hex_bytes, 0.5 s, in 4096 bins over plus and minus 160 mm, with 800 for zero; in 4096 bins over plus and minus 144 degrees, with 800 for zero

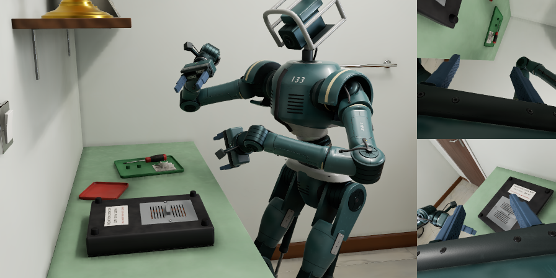R -69 221 1567, -35 46 -82, -85 21 48, 76. L 37 419 1457, -46 42 78, -20 -91 37, 87. Base. Camera 659, 0 25 97, 100 1 0

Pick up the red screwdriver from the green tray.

66EA678507B17EA9199338008018008008008007D2800800800
